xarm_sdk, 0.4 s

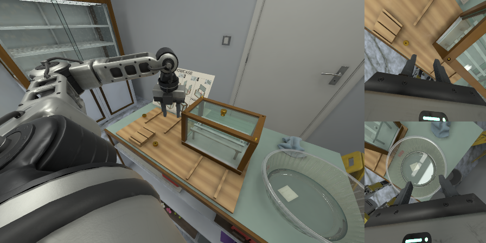R 552 -153 270, 16 26 -95, 86 -51 0, 67. L 353 406 214, 7 6 -100, 66 -75 0, 44. Base. Head 47 39. Camera 98 63 514, 53 57 -63, 74 -68 0
right.set_servo_cartesian([552.3, -152.7, 270.5, -179.9, -17.9, 59.1])
right.set_gripper_position(521)
left.set_servo_cartesian([353.4, 406.4, 213.8, 179.8, -5.0, 41.2])
left.set_gripper_position(342)
base.move(0.0, 0.0, 0.0)
head.move(47.4, 38.7)

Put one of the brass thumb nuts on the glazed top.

right.set_servo_cartesian([552.3, -152.7, 270.4, -180.0, -17.9, 59.1])
left.set_servo_cartesian([312.8, 443.7, 135.7, 179.9, -2.0, 42.0])
head.move(47.3, 38.8)
